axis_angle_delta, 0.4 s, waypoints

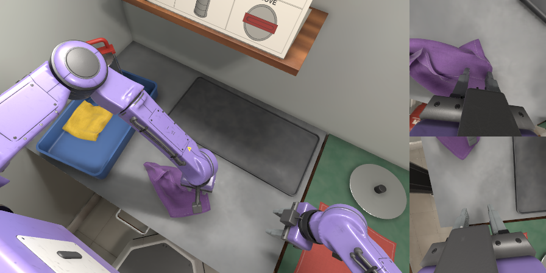R 408 -218 123, -3 35 -94, 100 9 0, 46. L 394 25 17, -1 0 -100, 35 -94 -1, 38. Base. Camera 219 -79 798, 40 22 -89, 55 -84 4

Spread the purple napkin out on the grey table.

right position: 0.0 0.0 0.0
left position: -0.1 0.1 -0.5; rotation: 0.01 0.02 -1.00 0.5; gripper: 3.1
base: 0.0 0.0 0.0
